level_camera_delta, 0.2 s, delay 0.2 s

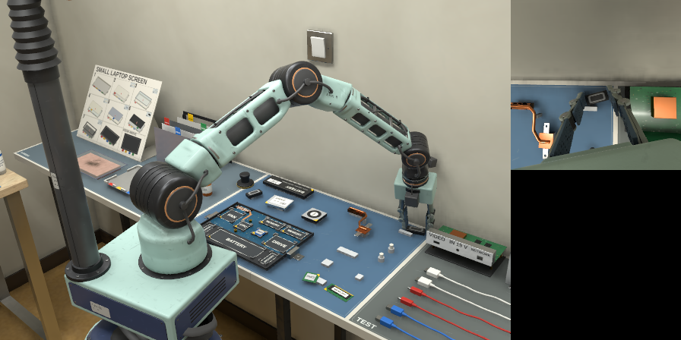R 388 847 1292, 16 94 30, 90 -1 -44, 49. Base. Camera 1655, -3 45 89, 100 6 0

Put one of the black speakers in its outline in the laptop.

R500500500500500500494 B500500500
